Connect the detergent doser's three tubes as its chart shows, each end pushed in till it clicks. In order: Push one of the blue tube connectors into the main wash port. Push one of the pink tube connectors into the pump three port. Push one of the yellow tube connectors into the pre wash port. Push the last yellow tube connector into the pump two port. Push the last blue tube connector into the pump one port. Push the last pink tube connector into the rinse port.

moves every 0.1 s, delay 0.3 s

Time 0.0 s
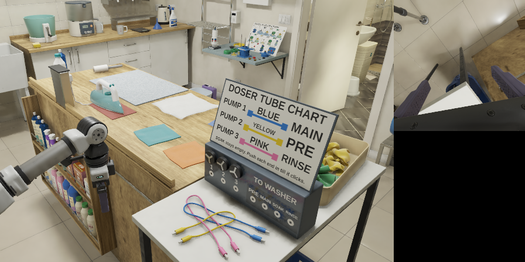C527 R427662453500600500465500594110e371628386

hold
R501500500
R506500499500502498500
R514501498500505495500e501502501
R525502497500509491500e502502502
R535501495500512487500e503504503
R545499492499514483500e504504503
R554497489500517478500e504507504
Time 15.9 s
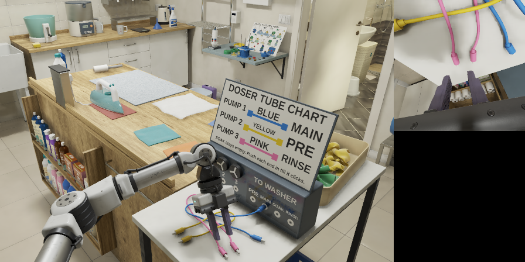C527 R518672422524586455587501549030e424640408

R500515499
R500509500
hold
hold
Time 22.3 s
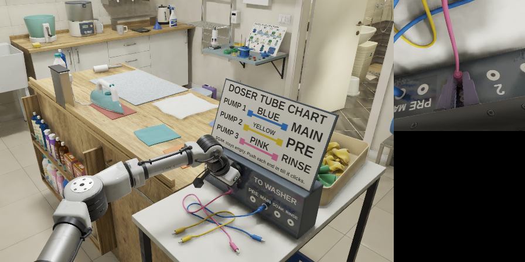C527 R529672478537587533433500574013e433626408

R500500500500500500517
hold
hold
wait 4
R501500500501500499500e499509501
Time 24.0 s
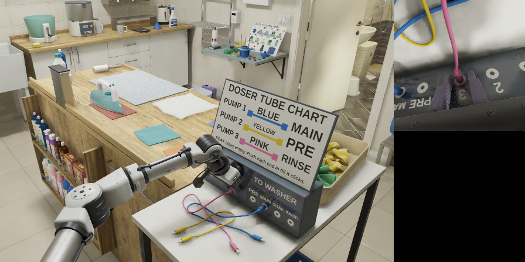C527 R529671479537587533433500574030e433632408

R499499501500499500500
R499499501
R499499501
R499499501
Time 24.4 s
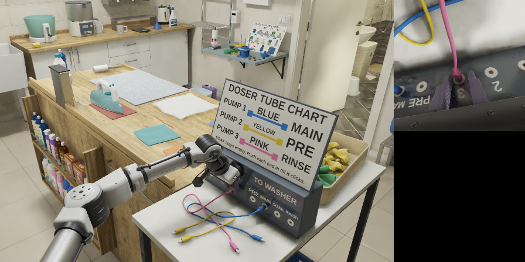C527 R529671479538586534433500574030e432632408

R499499501
R499499501
hold
R499500501
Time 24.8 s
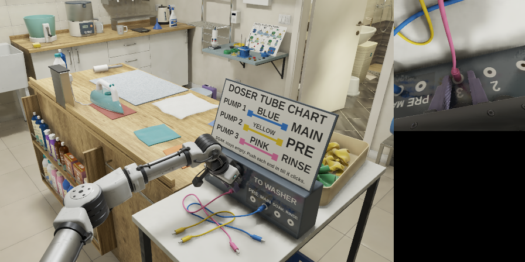C527 R529670479538586534433500574030e432632408

R499500501
R499500501500499500500
R499500501
Re515556496
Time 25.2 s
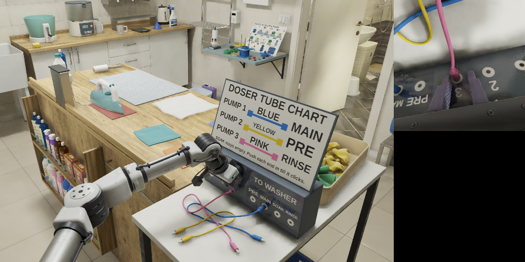C527 R528670480538586534433500574030e432632408

R499500501
Re515556496
R496494498
R491485493
R485477487500497500500
R482473483500492500500
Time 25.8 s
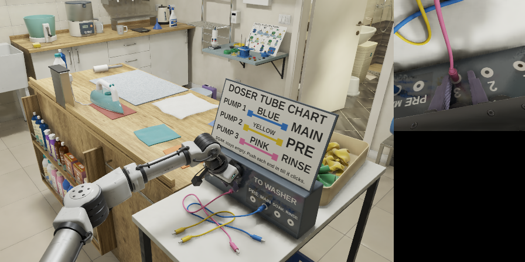C527 R528670480537586535432500573030e432632408

R480479483500482499500
R480488484500471499500
R482497484499464500500
R484500485499461500500
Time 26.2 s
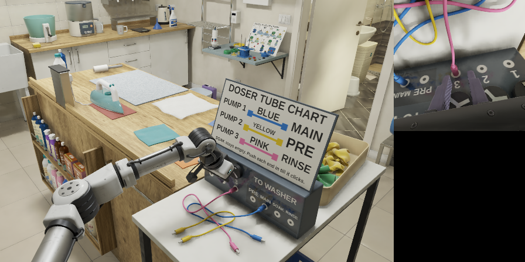C527 R522661475535586538427500568030e423627408

R484502486499460500500
R484503485499460500500
R484503484499460500500
R484504484500460500500
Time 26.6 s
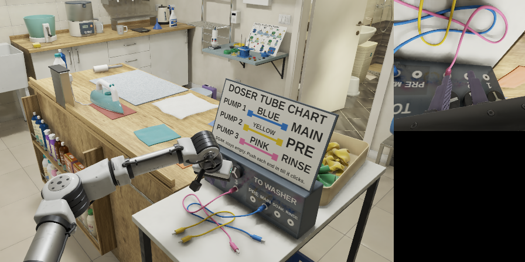C527 R515659469514586550403501525030e423623407

R484504484500460500500e542580500
R484505483499460500500
R479511481497456500500
R480502481500457500500
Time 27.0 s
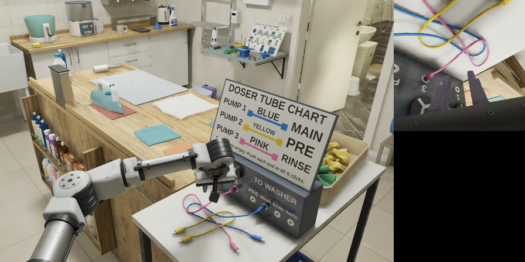C527 R508660462486586550405502470030e433629408

R482504480500460500500
R485508480499460500500
R486508480499459500500
R486506479499459499500
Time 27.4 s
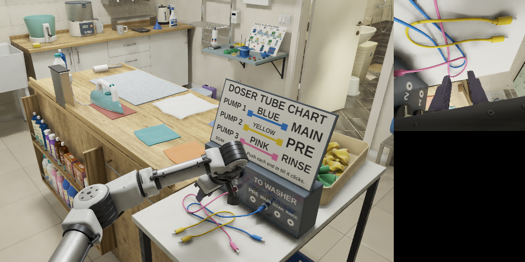C527 R502662454463586534435502424030e439626407

R487507479499460499500
R488509479499460500500
R489509479499460500500
R490508480499461500500
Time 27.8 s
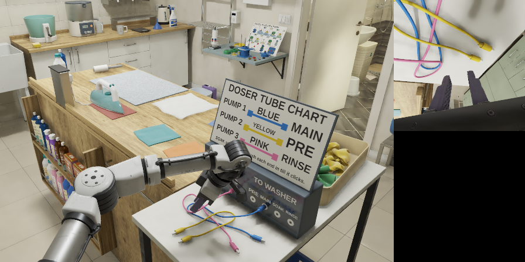C527 R496665446451587509486502401030e441616405

R492507482499467500500
R493503486500470500500
R493501492500475499500
hold
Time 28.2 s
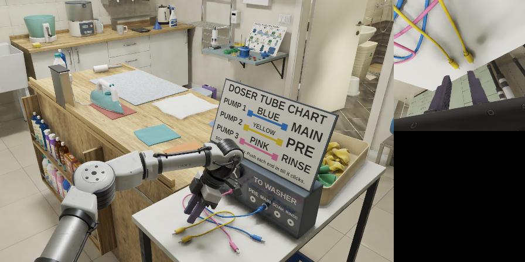C527 R493669438452586484533501406030e445602400

R498500500500496499500
hold
hold
R499503499500500500500
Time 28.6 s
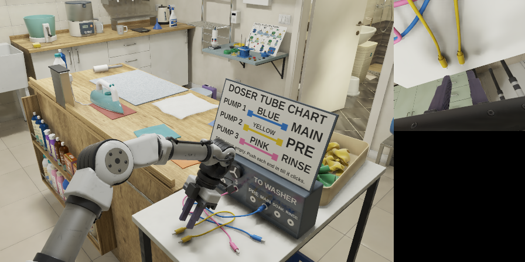C527 R491669436459587472556500417030e453590392

hold
hold
R500499500
hold
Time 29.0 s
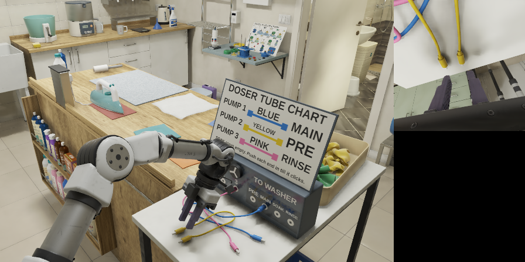C527 R491670435459587473555500417030e453589392

R501500499
R502501498
R502502497
R502501497e503494499
R501500498e501498500
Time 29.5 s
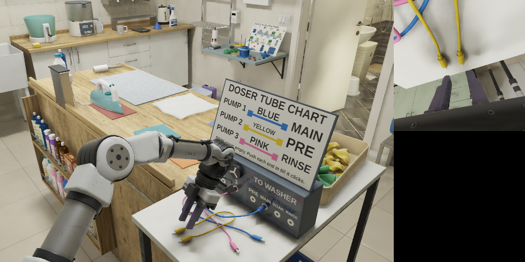C527 R492670435459587473555500417030e454589392

Re499504500
Re499501500
Re499501500
Re499501500
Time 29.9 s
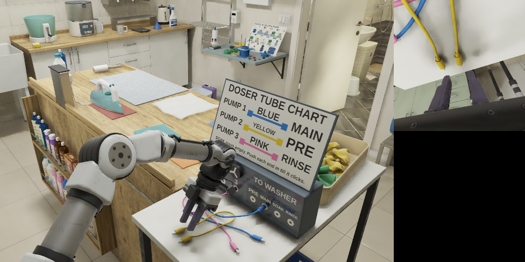C527 R492670434459587473555500417030e455588392

Re499501500
Re499501500
Re499500500
Re499500500
R500502500500502500500
R500508499499506500500e497505504
R499515497499510500500e495507506
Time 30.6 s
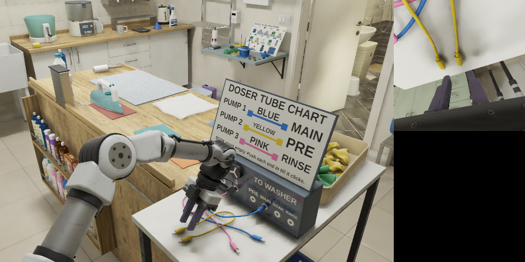C527 R492670434459587473555500417030e455588392

R499521497500510500500e493510508
R499523498500508500500e494511508
R500520499500504500500
R500516499
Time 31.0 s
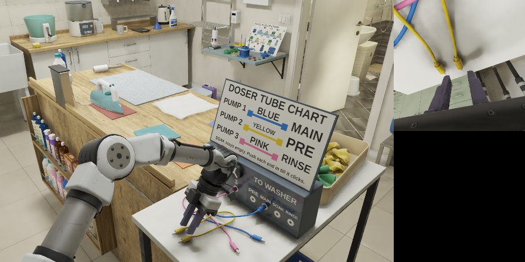C527 R492675434456587477546500411030e453590394

R500508500
hold
R500500500500500500470
R500500500
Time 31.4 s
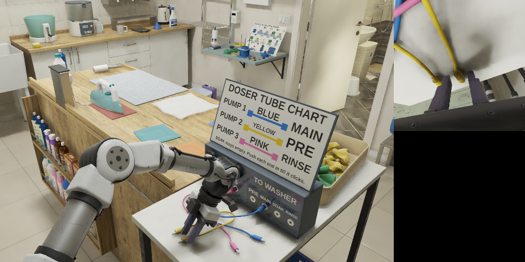C527 R492682433455586478543500410030e453593396

hold
hold
hold
hold
hold
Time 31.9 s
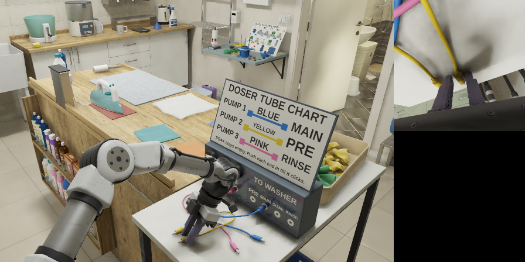C527 R492682433455586478543500410014e453593396

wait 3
R499499501
R498499502
R497498504
hold
hold
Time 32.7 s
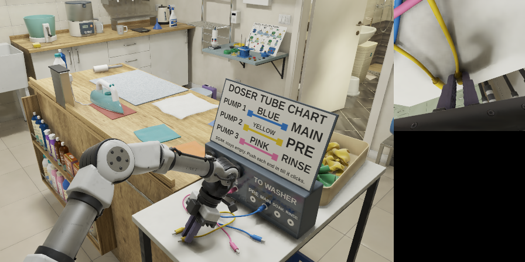C527 R491681434455586478543500410013e452593396

hold
R500487500e494497500
R501473501500503500500e490494499
R505464505500512500500e491493498
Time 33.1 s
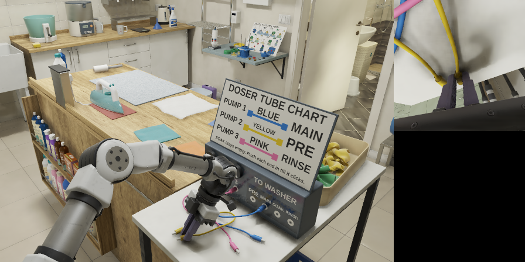C527 R491681434455586478543500410013e452594396

R510466508500523500500e494496499
R514475511500532500500e495502502
R515486512500537500500e493509506
R516493513500539500500e491513508
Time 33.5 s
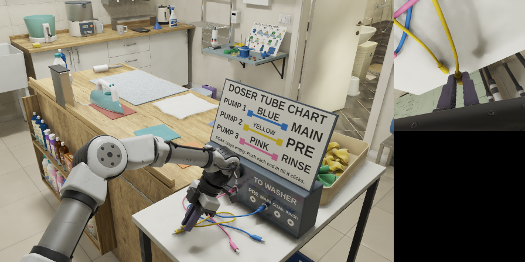C527 R493669436452587486528500404013e449591396

R518494513500539499500e492507505
R519495513500539499500e491506505
R519495512500539500500e488508506
R519496512500539500500e486512508
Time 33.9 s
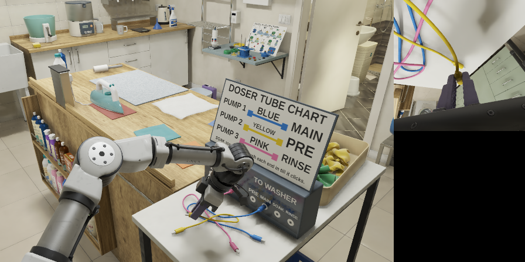C527 R499665441451587512476500403013e446595398

R520497512500539499500e482513508
R520498511500539499500e481511507
R521499511500539499500e480515508
R521500510500539500500e481512506
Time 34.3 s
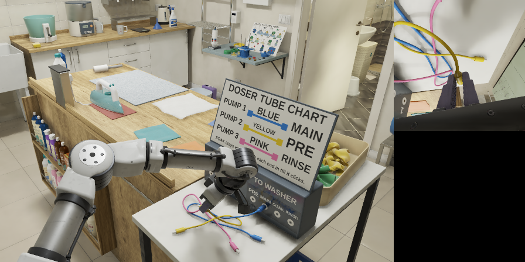C527 R507663446465587535429500430013e441599401

R521501509500539500500
R522501508500539499500
R522502508500539499500
R522503508500539499500e482509503
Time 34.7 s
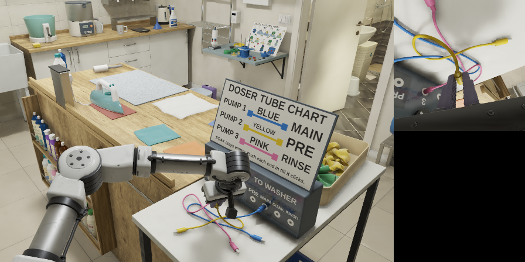C527 R515663450488587548403499477013e433603403

R521503507500539499500e484511503
R521503505500539499500e486515504
R521504506500538499500e491520505
R524510509500534500500e502524506
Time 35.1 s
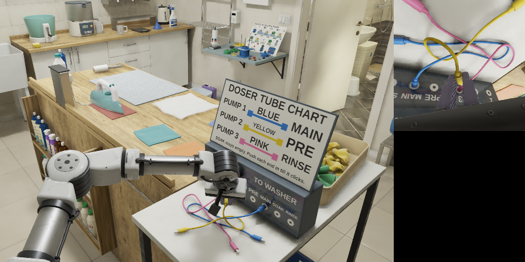C527 R524664453515587547405500531013e427608405

R524515512500527500500e511526506
R521517512500516500500e515520504
R516515511e515513502
R509509507e508506500
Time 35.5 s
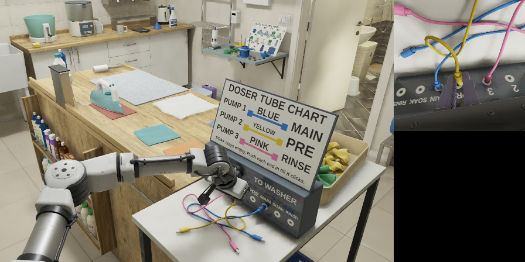C527 R533667457535587535429500570013e426617407

hold
hold
hold
hold
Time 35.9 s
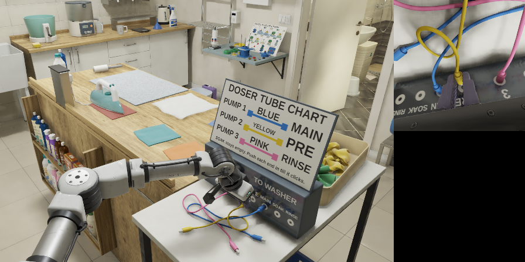C527 R537672460537587533433500574013e431620407

R501500501500501500500
R503499502
R504499503
R504499503
R504499504
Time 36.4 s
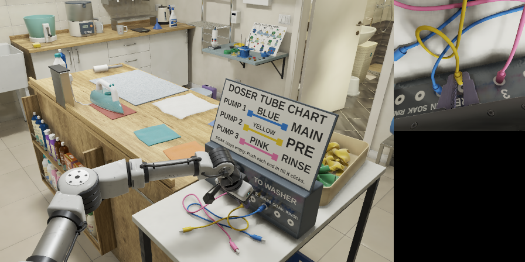C527 R537671460537587533433500575013e431620407

R504499504
R504500504
R504500504
R505500503
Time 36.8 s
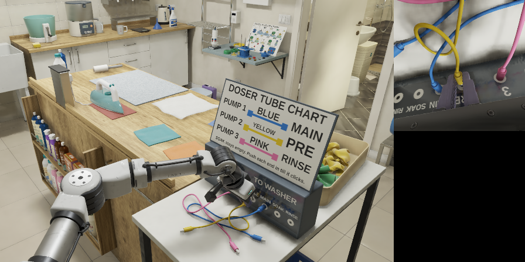C527 R539671462537587533434500575013e433621407

R505500504
R505500504
R505500504
R506500505
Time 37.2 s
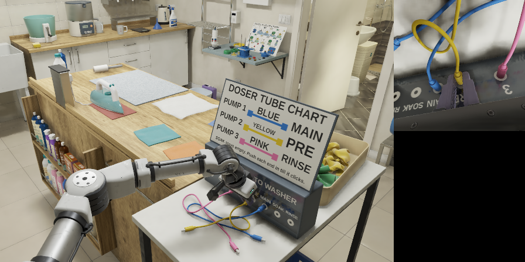C527 R540671463537587533433500575013e436621407

R506500506
R506500506
R506499505
R507500506
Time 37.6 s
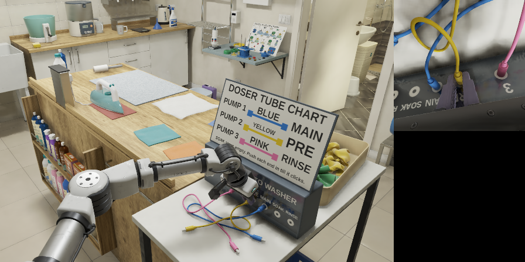C527 R541671464536587532433500575013e438622407

R501501501501500499500
hold
R501500501
R501500501
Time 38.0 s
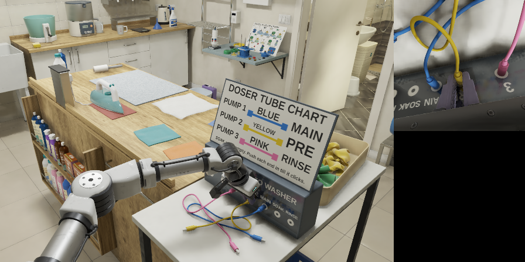C527 R542671464536588531433500575013e438622407

hold
hold
R500500500500500500500
hold
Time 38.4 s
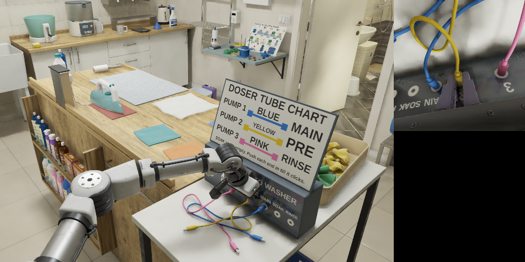C527 R542671464536587532433500575013e438622407

hold
hold
R500500500500500500517
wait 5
R499499500
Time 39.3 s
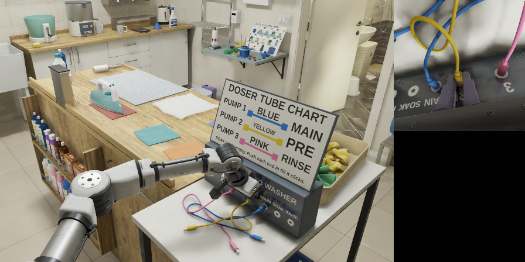C527 R542671464536587532433500575028e438622407

R496492496501500499500
R491482492
R484475488501496499500
R480473487500491500500
R478481489500480500500e484475495
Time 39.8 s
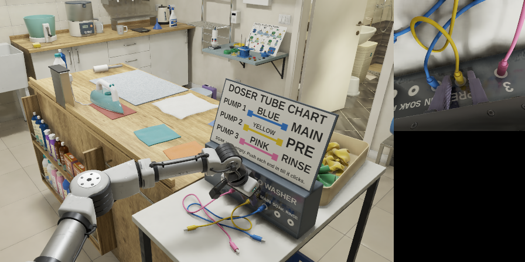C527 R541669463537587533433500575030e435620407

R477490492500470500500e493473494
R476498495500463501500
R477501497500462501500
R478503497500461500500
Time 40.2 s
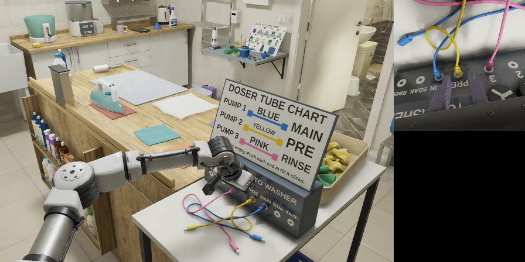C527 R533660459531586540420500561030e428611406

R478503496500461500500e517491497
R478503495500461500500e518490496
R478503495500461500500
R478505495500461501500
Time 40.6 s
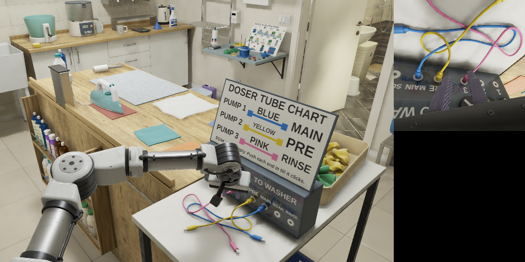C527 R523660457506586550401501512030e433607404

R479505494500461501500
R479505493500461501500e518503498
R479506492500462500500e516504499
R479506491500462501500e514506499
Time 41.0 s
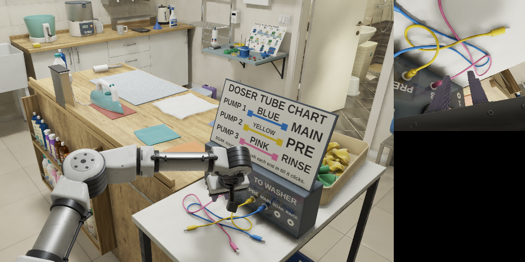C527 R515662455479586546409500459030e440606404

R480507491500462501500
R481508491500461501500e512506499
R481508491500461501500e509500497
R482508490500462501500e508497497
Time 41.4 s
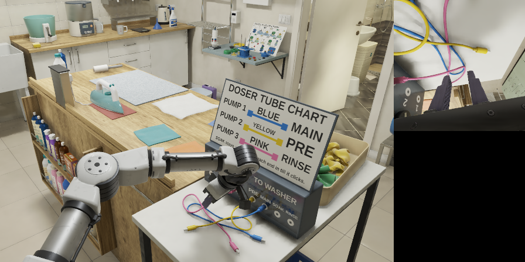C527 R506664451458586529443500418030e446609403

R483508490500464500500e505497499
R486507492500470500500e502496499
R490505495500477500500e500498499
R496503497500487500500
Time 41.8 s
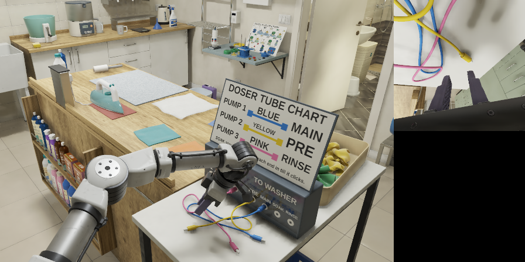C527 R499668447449586503493500400030e449608403

hold
hold
R500500500
hold
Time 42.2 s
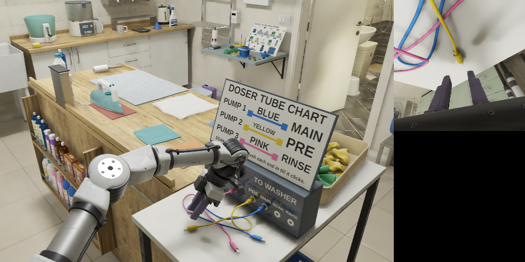C527 R495670445450586489521500402030e449608402

R499504500
R499512498
R499520497501500499500
R499525498
R499524499
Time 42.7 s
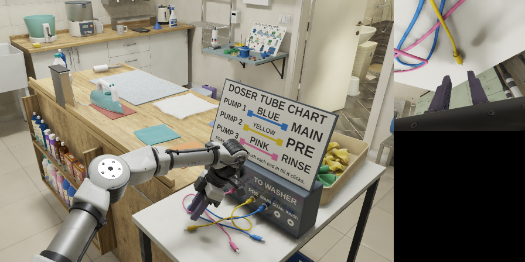C527 R495671445450586489521500402030e449609403

R499519499500499500500
R500513500
hold
hold
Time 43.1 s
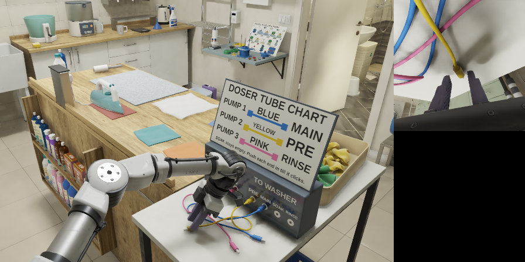C527 R495681444451586490521501402030e447613404

hold
R500500499500500500470
hold
R500500500
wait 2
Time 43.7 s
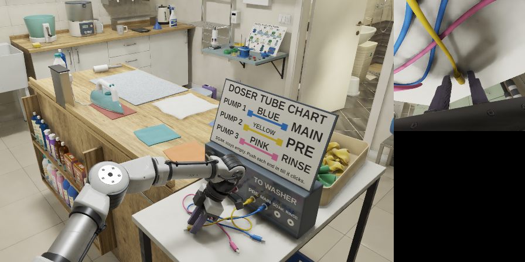C527 R495682444451586490522501402030e448614404

hold
hold
hold
hold
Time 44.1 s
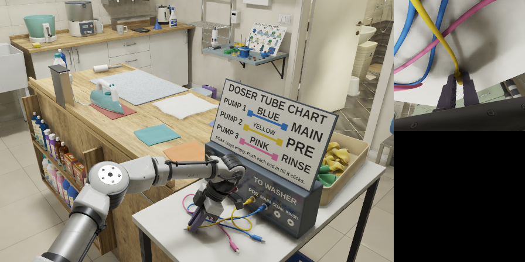C527 R495682444451586490522501402013e448614404

hold
R500486500
R500472501500502500500e500483496
R501462506500511500500
R502463512500521500500
R504474518500531500500
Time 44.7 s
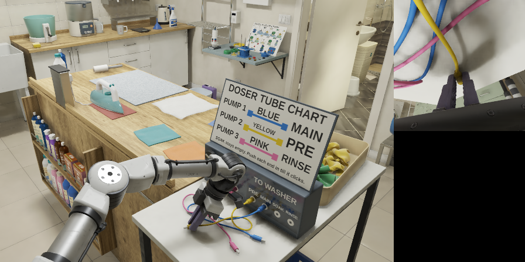C527 R495677445451587490521501402013e447611404

R504486521500537500500e494484496
R505494522499540500500e490486497
R506495522500540500500e486487498
R507497522500540500500e481491500
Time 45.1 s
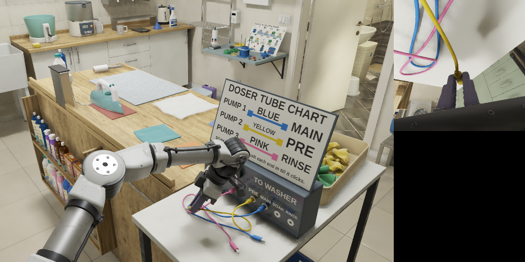C527 R496666451451587509482500402013e446604402

R508497521500540499500e475500504
R509497521499540499500e469512508
R508498520500540499500e468514508
R509499520500540500500e470509504
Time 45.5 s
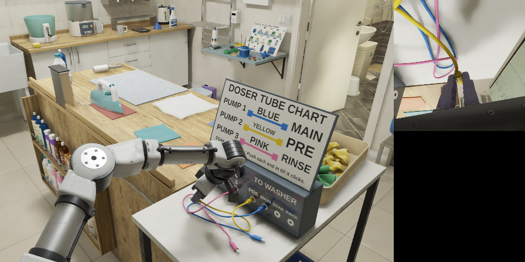C527 R499664460463586534432500426013e439600402

R509499519500540500500e472504501
R510500518500540500500e473505501
R510500518500540499500e473508501
R510501516500540499500e475513502
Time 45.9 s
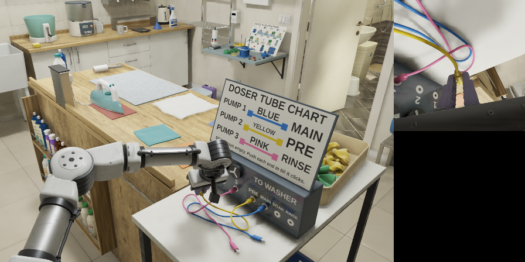C527 R502664468486587548404499473013e427605404

R510501516500540499500e477517502
R509502516500540500500e483520503
R510502516500539500500e491522504
R513507517500535500500
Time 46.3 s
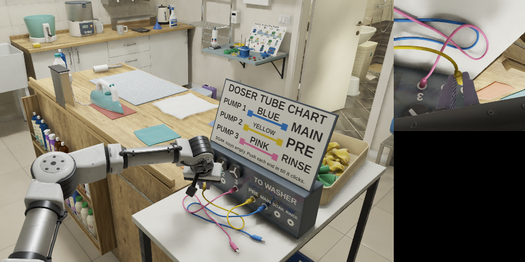C527 R506664475514587548404500528013e418609404

R516513519500529500500
R517517517500518500500
R514516513
R508509507
